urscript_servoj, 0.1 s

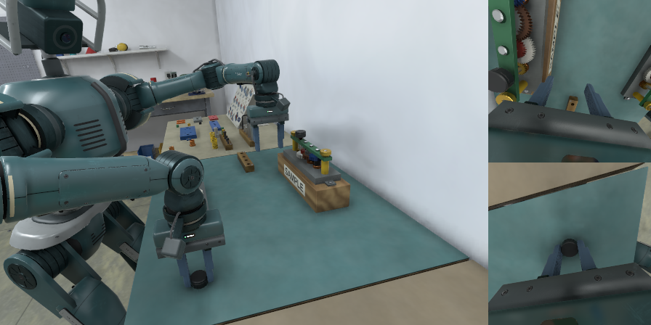R joints 103 55 -115 113 -89 74 -56, 418 -243 16, 0 0 -100, -93 -37 0, 30. L joints 101 33 -95 84 -81 92 -17, 520 163 126, 0 0 -100, -93 -37 0, 60. Torso joints 348. Base. Camera 593 -595 384, -18 91 -37, 98 16 -8
servoj([1.7951, 0.9564, -2.0071, 1.9696, -1.5505, 1.2885, -0.9709]) # right
rq_move(185) # right
servoj([1.7589, 0.5799, -1.6571, 1.4690, -1.4137, 1.6070, -0.3049]) # left
rq_move(116) # left
set_torso([0.348])
set_base([0.000, 0.000, 0.0000])

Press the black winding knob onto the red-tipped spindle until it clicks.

servoj([1.8149, 0.9618, -1.9936, 1.9789, -1.5318, 1.3126, -0.9705]) # right
rq_move(254) # right
servoj([1.7591, 0.5808, -1.6569, 1.4703, -1.4137, 1.6069, -0.3045]) # left
set_base([0.000, 0.000, -0.0001])
